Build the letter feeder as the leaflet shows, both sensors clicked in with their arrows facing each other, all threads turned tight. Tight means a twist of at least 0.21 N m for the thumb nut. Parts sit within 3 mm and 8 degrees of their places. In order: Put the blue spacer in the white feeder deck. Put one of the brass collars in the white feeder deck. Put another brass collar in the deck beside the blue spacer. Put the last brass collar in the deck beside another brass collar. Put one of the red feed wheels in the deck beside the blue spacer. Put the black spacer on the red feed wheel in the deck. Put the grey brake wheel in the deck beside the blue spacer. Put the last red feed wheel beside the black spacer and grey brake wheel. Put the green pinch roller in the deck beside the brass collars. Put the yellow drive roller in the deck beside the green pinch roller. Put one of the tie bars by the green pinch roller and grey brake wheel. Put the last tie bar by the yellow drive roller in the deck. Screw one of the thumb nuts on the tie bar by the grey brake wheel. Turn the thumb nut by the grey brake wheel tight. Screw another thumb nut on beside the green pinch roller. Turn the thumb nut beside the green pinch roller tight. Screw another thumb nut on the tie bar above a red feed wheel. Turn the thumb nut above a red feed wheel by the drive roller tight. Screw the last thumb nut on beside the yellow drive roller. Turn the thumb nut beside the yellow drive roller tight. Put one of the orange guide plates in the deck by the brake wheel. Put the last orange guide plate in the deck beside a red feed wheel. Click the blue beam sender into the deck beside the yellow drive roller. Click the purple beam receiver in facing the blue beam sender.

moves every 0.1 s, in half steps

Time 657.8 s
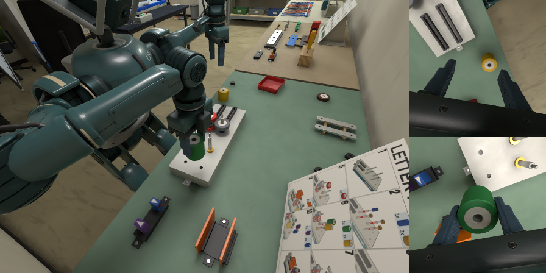C545 R491596336498600500556501583051e436552287 L510583437499600501460499591067e509558506

R565504594501480498500e590492560
R558504579501484498500e574494557
R547502562501488498500e556496548
R532500542501492498500e537496536
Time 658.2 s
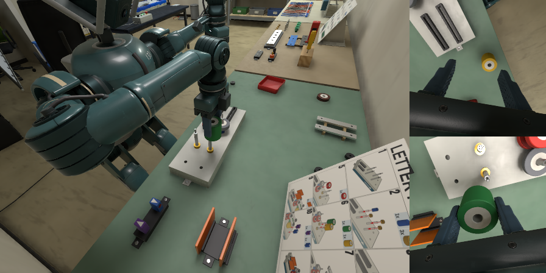C545 R503597354499600500546500589051e453551299 L510583437499600501460499591067e509558506

R520500528500494500500
R510500514
hold
hold
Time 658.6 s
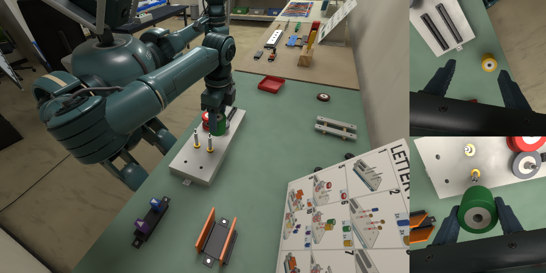C545 R505597357498600500544500590051e456551302 L510583437499600501460499591067e509558506

hold
hold
hold
R501498498
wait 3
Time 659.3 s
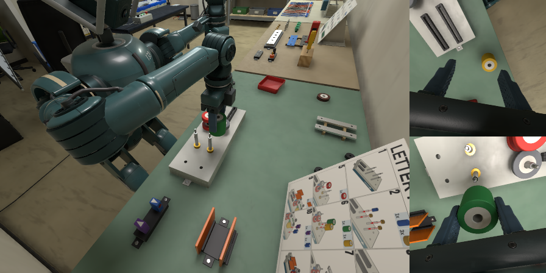C545 R505597357499600500544500590051e456551302 L510583437499600500460499591067e509558506

R487504506
R474510514
R470512515
R474512514
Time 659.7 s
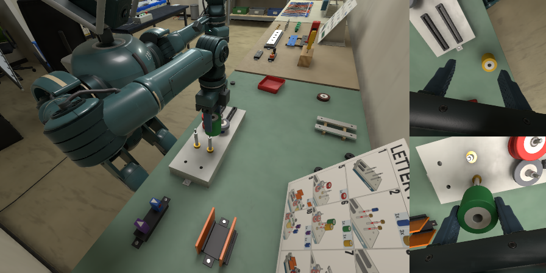C545 R501599359499600500544501590051e455551301 L510583437499600500460499591067e509558506

R485512508502500501500
R495514503
R498518499
R500520500
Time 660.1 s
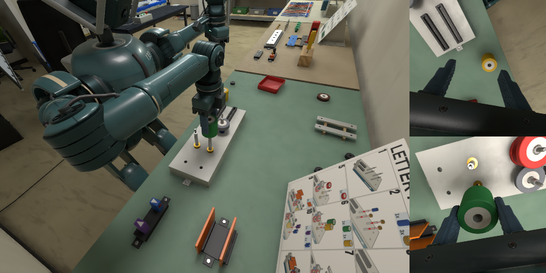C545 R499602360499600501544500590051e455553300 L510583437499600500460499591067e509558506

R500520500
R500520500
R500518500
R500512500
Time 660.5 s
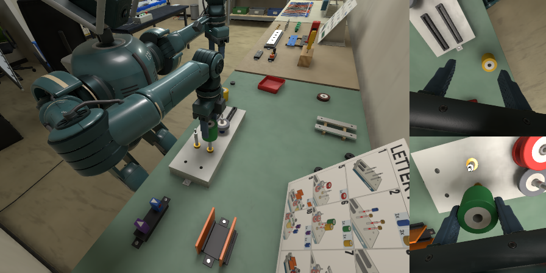C545 R499606360498600501544500590051e455555300 L510583437499600500460499591067e509558506

R500510500
R500508500
hold
hold
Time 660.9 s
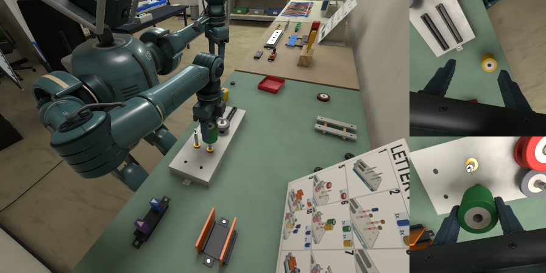C545 R499608360498600501544500590051e455556300 L510583437499600500460499591067e509558506

R499500502
hold
R500502500
R500514500
R500530500498500499500
R499538502
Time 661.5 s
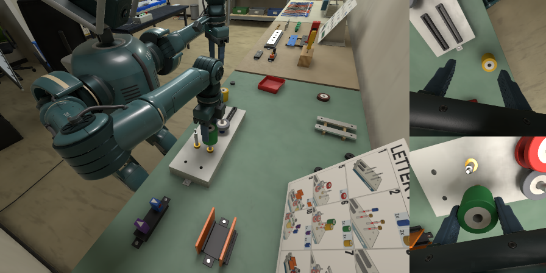C545 R499611360499600500544500590051e456557300 L510583437499600500460499591067e509558506

R499538502e503512499
R500536500e503512499
R500534500e503514499
R500526500e503512499
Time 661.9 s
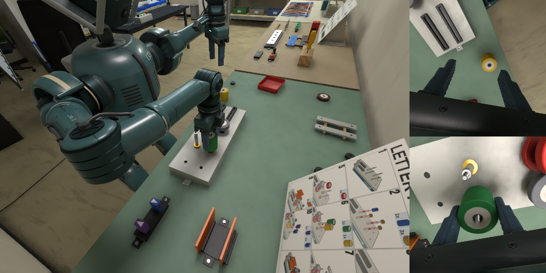C545 R499619360499600500544501590051e457560300 L510583437499600500460499591067e509558506

R500516500
R500506500
hold
R500500500
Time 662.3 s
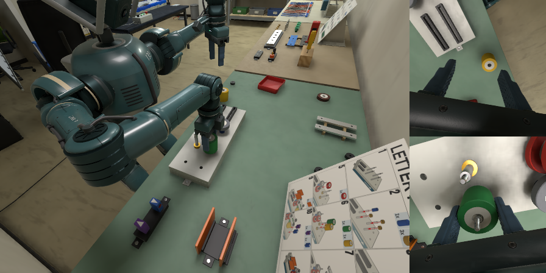C545 R499621360499600500544500590051e457561299 L510583437499600500460499591067e509558506

hold
hold
R500502500500500500510
hold
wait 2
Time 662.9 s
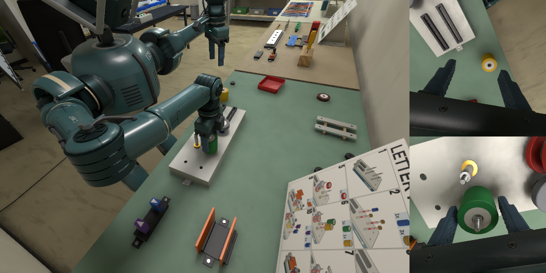C545 R499622360499600500544500590061e457561299 L510583437499600500460499591067e509558506

hold
hold
R500476500 L504522512500502500503
R500450500503500499500 L511546525500504500500
R501422503 L518570540500504500500
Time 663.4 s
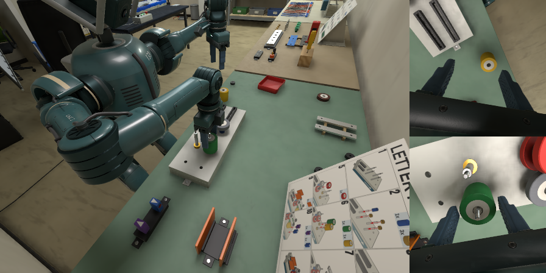C545 R499615360499600501544499590061e456559299 L511590441499600500461499592070e507561509

R500408500 L522584548500506500500
R494402494 L523592552500506500500
R484408486 L521592549500506500500
R461430466e457466477 L518578542500506500500
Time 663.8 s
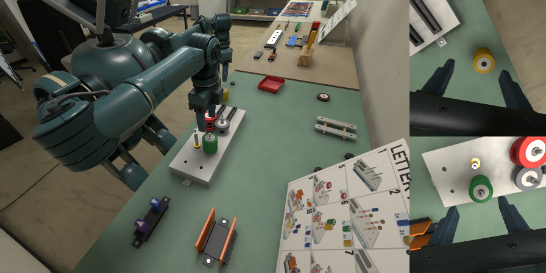C545 R497595358500600501544499590061e453551299 L516609451499600500465499594070e496572520

R439452448e436478457 L514560534500506500500
R426468437e425494447 L511542525
R425478435e420504448 L508528515
R425482435e415510450 L504514508
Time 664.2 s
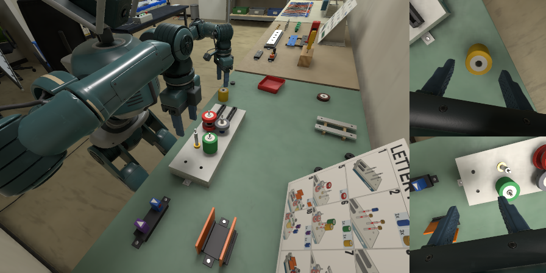C545 R482589345500600501544499590061e438548289 L518617456499600500467499594070e490575524

R423484434e410514455
R422486431e406518460
R422486431e404522466
R423488434e404524472
